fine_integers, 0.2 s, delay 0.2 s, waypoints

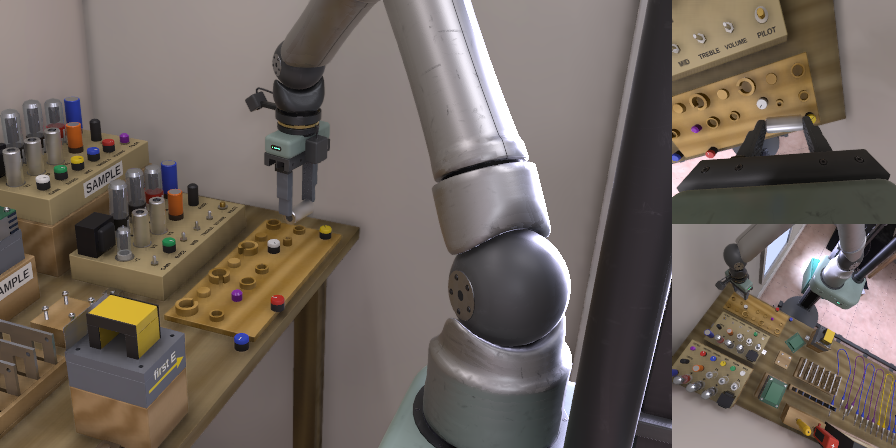R 434 -389 89, 0 0 -100, -20 -98 0, 52. Camera -54 745 660, 31 -84 -44, -93 -36 3
43355,-38900,8856,31244,-3204,54,5233

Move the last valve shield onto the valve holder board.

40992,-37818,6454,31409,-476,66,4988
